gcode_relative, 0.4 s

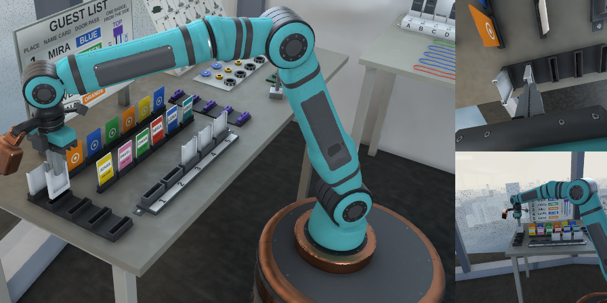R 657 550 885, 0 0 -100, -100 9 0, 0. Camera -102 1331 1666, 32 -76 -57, -91 -42 6

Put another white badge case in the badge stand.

G91 G1 X-51.4 Y-50.5 Z48.0
